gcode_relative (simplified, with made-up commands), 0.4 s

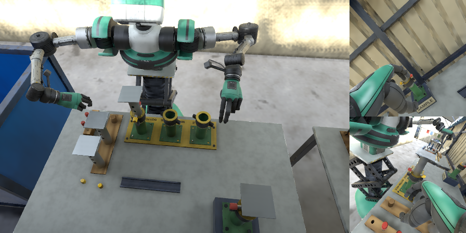R 364 -284 251, -33 4 -94, -9 99 8, 40, tips 15 20 124, 24 74 125, 6 74 125, -10 41 66, -21 39 59. L 487 372 394, 48 -5 -88, -87 8 -48, 66, tips 15 -6 124, 24 -88 125, 6 -88 125, -10 -40 66, -22 -39 59. Base. Camera 996 237 1074, -58 -6 -81, -9 100 -1

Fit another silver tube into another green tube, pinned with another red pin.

T1 G91 G1 X-22.4 Y-32.6 Z-65.6 A-2.7 B-9.3 C1.1 S39.9
T2 G91 G1 X0.0 Y0.0 Z0.0 A0.0 B0.0 C0.0 S66.9
